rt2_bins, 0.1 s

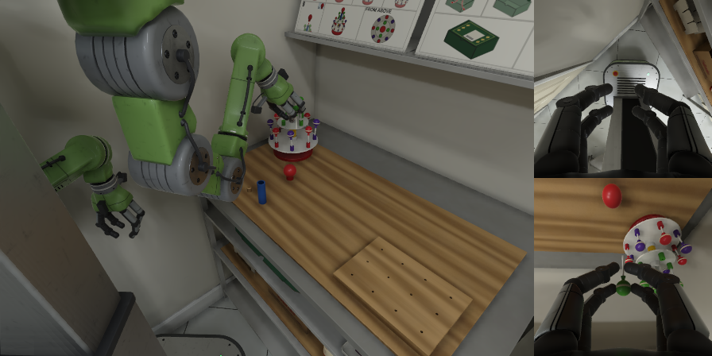R 521 -398 228, 40 -41 -82, 71 71 0, 5, tips 18 -12 145, 18 9 144, -18 18 147, -18 -17 147. L 241 70 25, 0 0 -100, 0 -100 0, 29, tips 18 23 147, 18 -22 146, -18 -22 146, -18 22 146. Base. Camera -320 -386 619, 80 7 -60, 5 -100 -6

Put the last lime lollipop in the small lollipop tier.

0 143 135 129 128 129 137 245 128 128 128 128 128 128 128 128 128 128 128 128 128 128 128 128 128 128 196 128 128 128 128 128 128 128 128 128 128 128 128 128 128 128
